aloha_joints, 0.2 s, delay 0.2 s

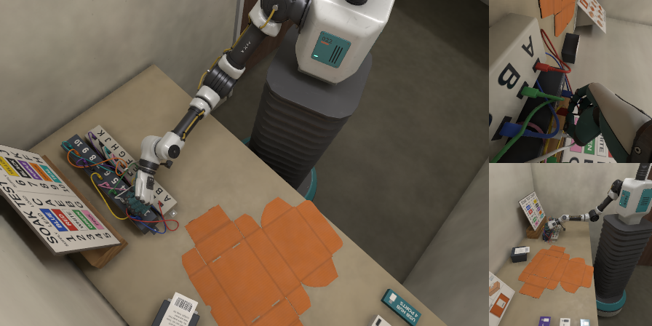R joints 19 20 71 54 -22 -104, 638 -393 918, 75 -47 -46, 58 81 13, 0, tips 18 38 106, 21 53 108, 6 43 67, -10 40 59, -21 41 54. Torso joints 458. Base. Camera 821 -30 2041, -41 -7 -91, -39 91 11
[0.335, 0.351, 1.237, 0.939, -0.390, -1.807, 0.00, 0.018, 0.038, 0.106, 0.021, 0.053, 0.108, 0.006, 0.043, 0.067, -0.010, 0.040, 0.059, -0.021, 0.041, 0.054, 0.458, 0.000, 0.000, 0.000]

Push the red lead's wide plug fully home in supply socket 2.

[0.335, 0.355, 1.195, 1.015, -0.377, -1.885, 0.00, 0.019, 0.049, 0.100, 0.021, 0.043, 0.102, 0.006, 0.043, 0.063, -0.010, 0.041, 0.057, -0.021, 0.041, 0.051, 0.458, 0.000, 0.000, -0.001]
